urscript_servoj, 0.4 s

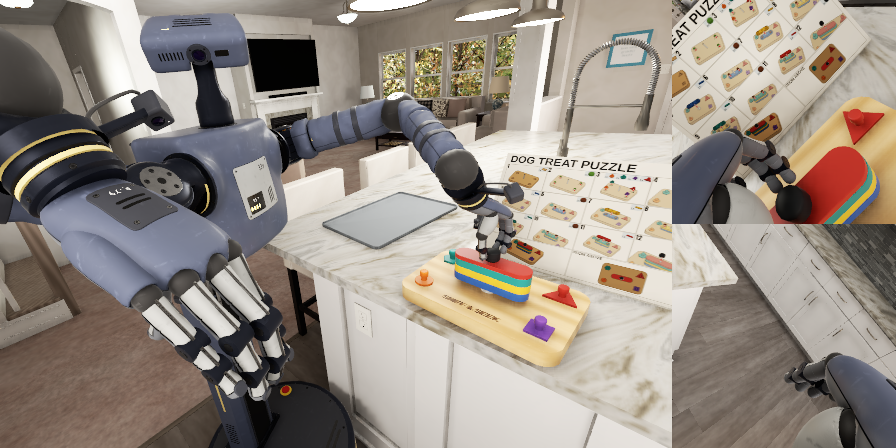R joints 45 125 -29 122 113 -57 14, 366 -439 1233, 0 0 -100, 100 0 0, 96, tips 15 -12 123, 21 106 124, 4 106 125, -13 107 122, -28 104 102. L joints 103 13 -111 82 72 -91 119, 616 88 1052, 1 -1 -100, -64 -76 0, 36, tips 15 -21 124, 24 -73 125, 6 -72 125, -10 -40 66, -22 -39 59. Torso joints 758. Base. Camera 540 -584 1409, -35 85 -40, 94 34 -9
servoj([0.7795, 2.1768, -0.5081, 2.1375, 1.9683, -1.0015, 0.2484]) # right
rq_move(0) # right
set_thumb([0.015, -0.012, 0.123]) # right
set_index([0.021, 0.106, 0.124]) # right
set_middle([0.004, 0.106, 0.125]) # right
set_ring([-0.013, 0.107, 0.122]) # right
set_little([-0.028, 0.104, 0.102]) # right
servoj([1.8003, 0.2271, -1.9415, 1.4323, 1.2625, -1.5847, 2.0784]) # left
rq_move(159) # left
set_thumb([0.015, -0.021, 0.124]) # left
set_index([0.024, -0.073, 0.125]) # left
set_middle([0.006, -0.072, 0.125]) # left
set_ring([-0.010, -0.040, 0.066]) # left
set_little([-0.022, -0.039, 0.059]) # left
set_torso([0.758])
set_base([0.000, 0.000, 0.0000])

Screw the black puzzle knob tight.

servoj([0.7795, 2.1768, -0.5063, 2.1370, 1.9699, -1.0028, 0.2485]) # right
servoj([1.6974, -0.0002, -1.8864, 0.9267, 1.4863, -1.9251, 2.4944]) # left
rq_move(186) # left
set_thumb([0.015, -0.026, 0.124]) # left
set_index([0.024, -0.068, 0.125]) # left
set_middle([0.006, -0.067, 0.125]) # left
set_ring([-0.010, -0.040, 0.065]) # left
set_little([-0.021, -0.039, 0.059]) # left
set_base([0.000, 0.000, 0.0003])
